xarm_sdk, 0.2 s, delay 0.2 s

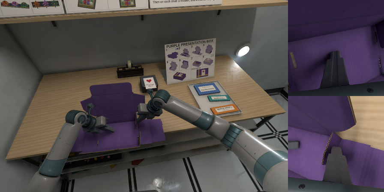R 560 -7 857, 14 41 -90, 12 -91 -40, 0. L 527 157 817, 18 -46 -87, -3 -89 46, 0. Base. Camera 128 -6 1577, 65 -5 -76, -7 -100 0
right.set_servo_cartesian([559.9, -6.9, 857.0, -156.1, -9.9, 3.2])
right.set_gripper_position(0)
left.set_servo_cartesian([527.2, 157.1, 816.9, 152.2, -10.1, 3.5])
left.set_gripper_position(0)
base.move(0.0, 0.0, 0.0)

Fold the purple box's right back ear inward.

right.set_servo_cartesian([571.4, 51.0, 831.2, -164.5, -6.4, 3.2])
left.set_servo_cartesian([526.9, 156.1, 805.2, 152.4, -10.1, 3.6])
